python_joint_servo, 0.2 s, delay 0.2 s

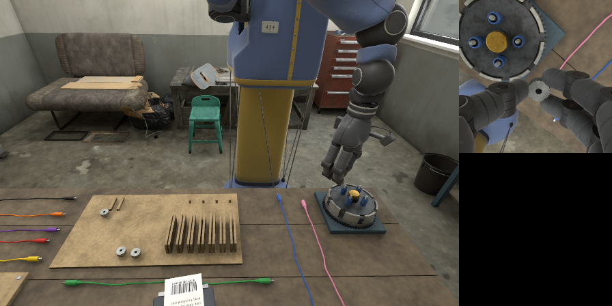R joints 114 5 -125 101 -54 17 -125, 717 105 167, 1 0 -100, 63 -77 0, 11, tips 0 -18 176, 15 16 178, -15 16 177. Torso joints 732. Base. Camera 1228 -190 579, -82 -1 -57, -2 100 1
arm.servo_j([1.997, 0.079, -2.177, 1.756, -0.940, 0.305, -2.179])
arm.gripper.move(0.011)
arm.move_thumb(0.000, -0.018, 0.176)
arm.move_index(0.015, 0.016, 0.178)
arm.move_middle(-0.015, 0.016, 0.177)
torso.move(0.732)
base.move(0.000, 0.000, 0.000)

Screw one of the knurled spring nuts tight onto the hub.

arm.servo_j([1.996, -0.084, -2.215, 1.616, -0.868, 0.379, -2.624])
arm.gripper.move(0.000)
arm.move_thumb(0.000, -0.011, 0.174)
arm.move_index(0.015, 0.009, 0.176)
arm.move_middle(-0.015, 0.012, 0.176)
